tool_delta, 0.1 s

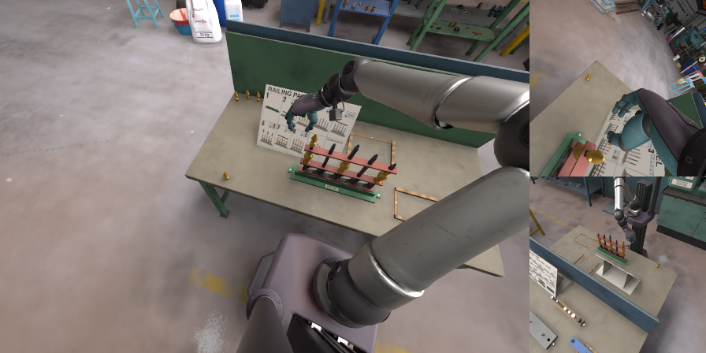R 122 507 460, 4 100 3, -95 3 31, 34, tips 15 22 124, 24 71 125, 6 71 126, -10 40 66, -21 39 60. Base. Head 25 62. Camera 834, 0 88 47, 100 0 0

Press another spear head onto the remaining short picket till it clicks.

R518558530508501500499t500500500i501501500m500500500r500500500l500501500 B500500500
